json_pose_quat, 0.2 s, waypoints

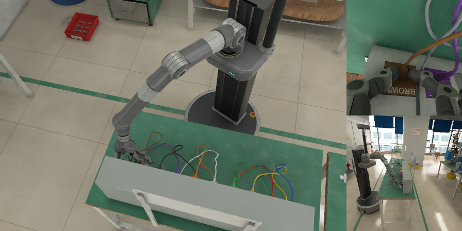R 840 -73 868, 42 35 -84, -62 78 2, 15, tips 0 -22 175, 30 118 162, 0 17 177, -30 118 163. Base. Camera 1091 554 2471, -35 -35 -87, -64 77 -5
{"arm": {"position": [0.840, -0.073, 0.868], "rotation": [0.266, -0.314, 0.906, 0.103], "gripper": 0.015, "thumb": [0.000, -0.022, 0.175], "index": [0.030, 0.118, 0.162], "middle": [0.000, 0.017, 0.177], "ring": [-0.030, 0.118, 0.163]}, "base": [0.000, 0.000, 0.000]}

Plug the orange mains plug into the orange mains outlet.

{"arm": {"position": [0.842, -0.072, 0.868], "rotation": [0.266, -0.315, 0.906, 0.102], "gripper": 0.000, "thumb": [0.000, 0.013, 0.156], "index": [0.030, 0.110, 0.168], "middle": [0.000, -0.033, 0.143], "ring": [-0.030, 0.110, 0.169]}}
